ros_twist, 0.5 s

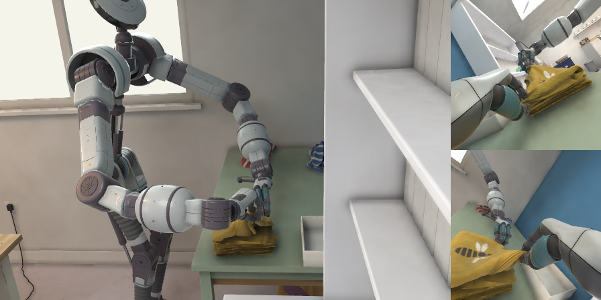R 661 -439 938, 20 51 -84, 30 78 55, 0, tips 23 53 153, 31 70 156, 4 59 154. L 649 -222 829, 19 -66 -72, -21 69 -69, 2, tips 22 -57 151, 30 -81 154, 6 -77 153. Base. Camera 970 -1756 1685, -27 90 -35, 96 26 -7

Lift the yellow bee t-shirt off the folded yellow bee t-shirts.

right_twist: {linear: {x: 0.000, y: 0.000, z: 0.000}, angular: {x: 0.00, y: 0.00, z: 0.00}}
right_gripper: {position: 0.000}
right_thumb: {thumb_x: 0.000, thumb_y: 0.000, thumb_z: 0.000}
right_index: {index_x: 0.000, index_y: 0.000, index_z: 0.000}
right_middle: {middle_x: 0.000, middle_y: 0.000, middle_z: 0.000}
left_twist: {linear: {x: -0.015, y: 0.003, z: 0.057}, angular: {x: 0.01, y: 0.02, z: 0.04}}
left_gripper: {position: 0.000}
left_thumb: {thumb_x: 0.003, thumb_y: -0.010, thumb_z: -0.003}
left_index: {index_x: -0.001, index_y: 0.007, index_z: -0.002}
left_middle: {middle_x: -0.001, middle_y: 0.003, middle_z: -0.002}
cmd_vel: {linear: {x: 0.000, y: 0.000}, angular: {z: 0.000}}
